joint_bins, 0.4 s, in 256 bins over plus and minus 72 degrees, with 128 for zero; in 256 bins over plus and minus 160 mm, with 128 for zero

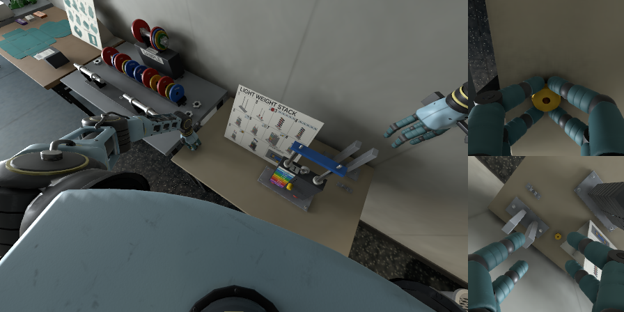R joints 74 57 -63 84 79 -102 -97, 524 -359 392, 0 0 -100, -51 86 0, 44, tips 18 -30 131, 19 30 131, -19 30 131, -19 -30 131. L joints 42 46 -80 56 74 -51 89, 449 390 21, 0 1 -100, -24 -97 -1, 2, tips 19 9 129, 19 -9 129, -19 -10 129, -19 10 129. Torso joints 845. Base. Camera 113 22 784, 42 15 -90, 34 -94 0

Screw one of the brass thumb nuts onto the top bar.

128 128 128 128 128 128 128 101 128 128 128 128 128 128 128 128 128 128 128 128 135 139 128 151 124 116 141 0 128 128 128 128 129 127 128 129 128 128 127 128 128 128 128 128
